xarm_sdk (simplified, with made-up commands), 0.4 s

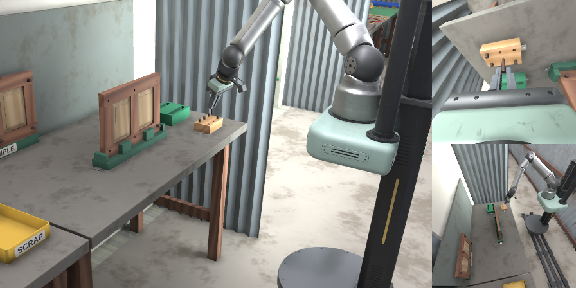R 575 -74 106, 38 -14 -91, 16 98 -9, 10. Base. Camera -182 1504 690, 39 -83 -39, -89 -44 6
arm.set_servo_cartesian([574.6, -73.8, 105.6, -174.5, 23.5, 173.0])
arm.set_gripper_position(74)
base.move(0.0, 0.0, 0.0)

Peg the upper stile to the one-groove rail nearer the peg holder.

arm.set_servo_cartesian([583.1, -35.7, 126.5, -162.5, 13.8, 213.6])
arm.set_gripper_position(0)
base.move(0.0, 0.2, 0.0)
